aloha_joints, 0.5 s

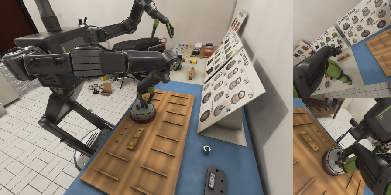R joints 97 8 -111 55 -52 108 35, 480 -89 107, 1 0 -100, -98 -18 -1, 5, tips 14 36 124, 23 55 125, 6 57 125, -11 42 56, -22 42 51. L joints 92 58 -56 106 73 -97 41, 496 292 317, 0 0 -100, -100 0 0, 96, tips 15 12 123, 21 -106 124, 4 -106 125, -13 -107 122, -28 -104 102. Torso joints 375. Base. Camera 624 -566 505, -23 77 -60, 97 24 -7
[1.597, 1.019, -0.976, 1.844, 1.282, -1.698, 0.711, 1.00, 0.015, 0.012, 0.123, 0.021, -0.106, 0.124, 0.004, -0.106, 0.125, -0.013, -0.107, 0.122, -0.028, -0.104, 0.102, 1.689, 0.138, -1.943, 0.968, -0.912, 1.878, 0.611, 0.05, 0.014, 0.036, 0.124, 0.023, 0.055, 0.125, 0.006, 0.057, 0.125, -0.011, 0.042, 0.056, -0.022, 0.042, 0.051, 0.375, 0.000, 0.000, 0.000]

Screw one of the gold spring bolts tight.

[1.597, 1.021, -0.975, 1.843, 1.284, -1.698, 0.709, 1.00, 0.015, 0.012, 0.123, 0.021, -0.106, 0.124, 0.004, -0.106, 0.125, -0.013, -0.107, 0.122, -0.028, -0.104, 0.102, 1.729, 0.506, -1.939, 1.328, -0.708, 1.252, 1.567, 0.00, 0.019, 0.054, 0.118, 0.022, 0.051, 0.123, 0.006, 0.050, 0.121, -0.011, 0.042, 0.056, -0.022, 0.042, 0.050, 0.374, 0.000, 0.000, 0.000]
